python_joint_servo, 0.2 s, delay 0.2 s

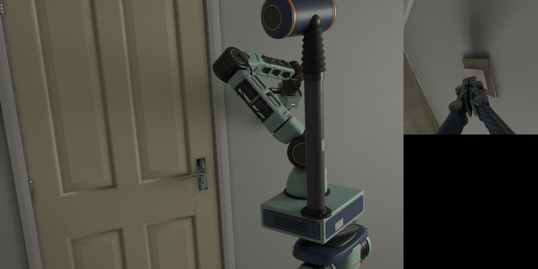R joints -24 43 -103 124 83 58 9, 370 -388 1141, 49 -40 -78, 65 -43 63, 0. Torso joints 389. Camera -800 1401 1656, 65 -72 -25, -75 -66 -7
arm.servo_j([-0.423, 0.744, -1.803, 2.167, 1.452, 1.011, 0.155])
arm.gripper.move(0.000)
torso.move(0.389)

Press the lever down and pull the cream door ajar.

arm.servo_j([-0.673, 0.834, -1.950, 2.309, 1.417, 1.055, 0.241])
arm.gripper.move(0.044)
